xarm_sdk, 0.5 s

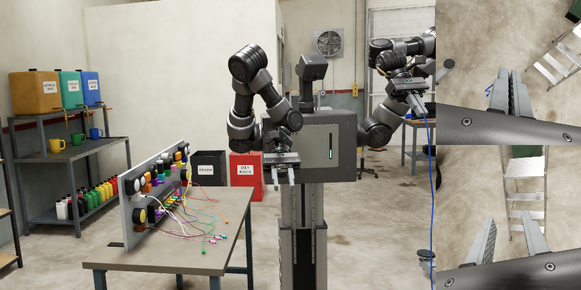R 529 -140 1272, 88 0 -48, 0 -100 0, 33. L 434 272 1453, 68 18 -71, 26 -97 0, 3. Base. Camera 1589 -243 1584, -98 -7 -17, -7 100 -5
right.set_servo_cartesian([529.1, -140.1, 1271.8, 179.8, -61.6, 0.1])
right.set_gripper_position(257)
left.set_servo_cartesian([433.5, 272.4, 1453.5, -179.9, -44.9, 14.8])
left.set_gripper_position(24)
base.move(0.0, 0.0, 0.0)

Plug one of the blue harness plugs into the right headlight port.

right.set_servo_cartesian([528.3, -139.6, 1272.3, 179.7, -61.6, 0.1])
left.set_servo_cartesian([432.6, 272.6, 1453.4, -180.0, -44.9, 14.8])
left.set_gripper_position(32)
base.move(-11.1, 0.0, -0.2)
